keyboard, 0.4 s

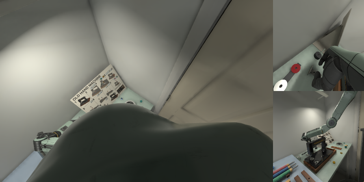R -511 940 144, 1 100 0, 49 -1 87, 14, tips 22 32 129, 23 78 130, 8 52 89, -14 49 79. Base. Camera 982, 0 89 47, 100 0 0

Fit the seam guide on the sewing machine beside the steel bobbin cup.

> d2 f17 w2 i1 q1 x2 thumb 0 0 1 index 0 4 1 middle 0 0 2 ring 0 0 2
